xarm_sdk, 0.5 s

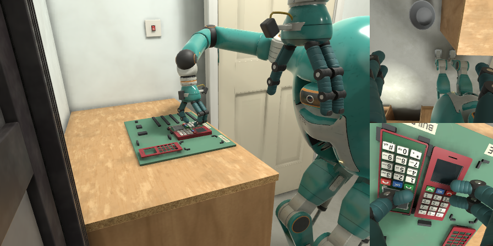R 458 -247 41, -3 8 -100, -37 93 9, 47, tips 0 -33 130, 12 32 130, -12 31 131. L 414 217 243, 0 0 -100, 0 -100 0, 126, tips 0 75 145, 12 -74 147, -12 -74 147. Base. Camera 735 570 354, -27 -90 -33, -95 31 -5
right.set_servo_cartesian([458.1, -247.4, 41.2, 175.0, 0.2, -158.4])
right.set_gripper_position(318)
right.move_thumb(0.0, -32.6, 129.8)
right.move_index(11.5, 31.9, 130.3)
right.move_middle(-11.5, 31.4, 130.7)
left.set_servo_cartesian([413.6, 216.9, 242.5, 179.9, 0.0, 0.0])
left.set_gripper_position(850)
left.move_thumb(0.0, 75.1, 145.4)
left.move_index(11.5, -74.1, 146.5)
left.move_middle(-11.5, -74.1, 146.5)
base.move(0.0, 0.0, 0.0)

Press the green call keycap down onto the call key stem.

right.set_servo_cartesian([454.6, -248.6, 43.3, 174.8, -0.2, -152.7])
right.set_gripper_position(320)
right.move_thumb(0.0, -33.1, 129.9)
right.move_index(11.5, 31.9, 130.8)
right.move_middle(-11.5, 30.9, 130.6)
